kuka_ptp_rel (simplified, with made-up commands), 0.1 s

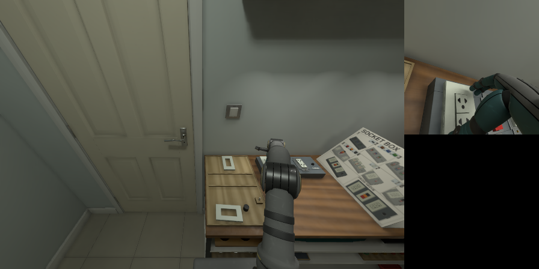R joints 12 45 -17 71 3 29 16, 616 -249 85, 1 0 -100, 78 -62 1, 76, tips 13 -4 105, 20 84 105, 6 86 106. Torso joints 536. Base. Camera 29 157 676, 82 0 -57, 0 -100 0

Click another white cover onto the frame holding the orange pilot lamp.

PTP_REL {A1 -6.84, A2 0.89, A3 -5.19, A4 0.48, A5 -1.44, A6 2.07, A7 10.46}
GRIP(76.5)
SET_middle({middle_x 0.8, middle_y 0.3, middle_z -0.9})
